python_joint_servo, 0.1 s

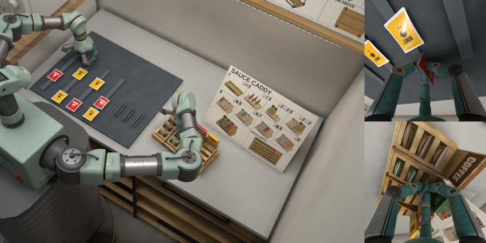R joints 84 54 -91 97 -130 92 -156, 548 -332 97, 18 -2 -98, 98 -13 18, 11, tips 0 -16 147, 10 8 145, -9 8 145. L joints 84 38 -101 69 -104 81 99, 595 269 39, 1 -17 -98, -7 98 -17, 1, tips 0 12 144, 6 -4 142, -6 -4 143. Torso joints 344. Base. Camera -289 -754 1575, 48 26 -84, 58 -81 9
right.servo_j([1.467, 0.943, -1.596, 1.691, -2.267, 1.607, -2.716])
right.gripper.move(0.011)
right.move_thumb(0.000, -0.016, 0.147)
right.move_index(0.010, 0.008, 0.145)
right.move_middle(-0.009, 0.008, 0.145)
left.servo_j([1.462, 0.670, -1.764, 1.200, -1.811, 1.418, 1.726])
left.gripper.move(0.001)
left.move_thumb(0.000, 0.012, 0.144)
left.move_index(0.006, -0.004, 0.142)
left.move_middle(-0.006, -0.004, 0.143)
torso.move(0.344)
base.move(0.000, 0.000, 0.000)

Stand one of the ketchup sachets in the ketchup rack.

right.servo_j([1.466, 0.943, -1.595, 1.690, -2.267, 1.606, -2.715])
right.gripper.move(0.000)
right.move_thumb(0.000, -0.011, 0.144)
right.move_index(0.008, 0.004, 0.144)
right.move_middle(-0.007, 0.004, 0.143)
left.servo_j([1.462, 0.670, -1.763, 1.202, -1.812, 1.416, 1.728])
left.gripper.move(0.000)
left.move_thumb(0.000, 0.000, 0.139)
left.move_index(-0.006, 0.004, 0.135)
left.move_middle(0.008, 0.004, 0.134)
